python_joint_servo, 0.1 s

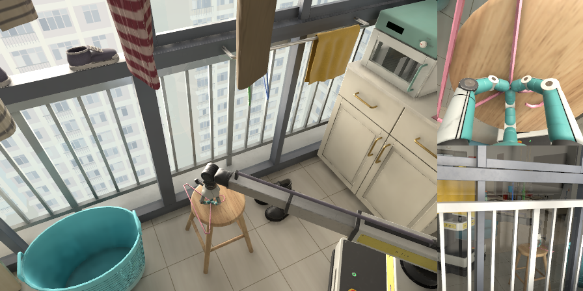R joints 5 247 247 0 -90 130, 983 -77 452, 1 0 -100, -71 -71 -1, 3, tips 0 -10 132, 8 5 132, -8 5 132. Torso joints 218. Camera 640 721 1768, 24 -65 -72, -94 -35 0
arm.servo_j([0.084, 0.247, 0.247, 0.003, -1.564, 2.274])
arm.gripper.move(0.003)
arm.move_thumb(0.000, -0.010, 0.132)
arm.move_index(0.008, 0.005, 0.132)
arm.move_middle(-0.008, 0.005, 0.132)
torso.move(0.218)

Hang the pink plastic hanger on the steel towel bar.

arm.gripper.move(0.000)
arm.move_thumb(0.000, -0.002, 0.126)
arm.move_index(-0.002, -0.002, 0.123)
arm.move_middle(0.003, -0.001, 0.123)
torso.move(0.232)
